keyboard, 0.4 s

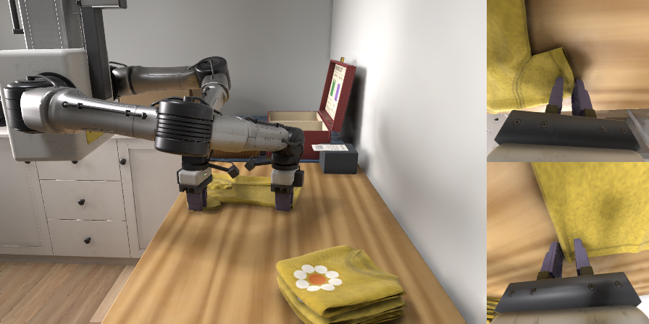R 103 413 920, 0 100 1, 31 0 95, 23. L -128 412 925, 0 100 0, -31 0 -95, 18. Base. Camera 427, 0 31 95, 100 1 0

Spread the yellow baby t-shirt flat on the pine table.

R> w3 x10 L> d2 w3 x8
